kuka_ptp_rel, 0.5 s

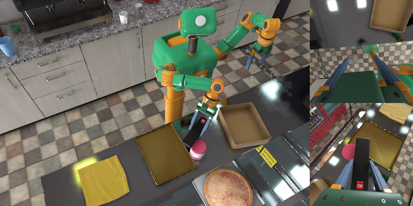R joints 134 17 -115 75 -78 104 108, 432 -191 1258, 24 -46 -85, -89 -46 0, 47. L joints -5 147 35 79 -33 114 -157, 273 234 1346, 0 0 -100, 0 -100 0, 80. Torso joints 930. Camera 854 -570 2183, -56 24 -80, 43 90 -3

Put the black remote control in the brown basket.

R: PTP_REL {A1 -1.96, A2 -10.57, A3 6.40, A4 -3.22, A5 -0.64, A6 -5.05, A7 -7.87}
R: GRIP(37.8)
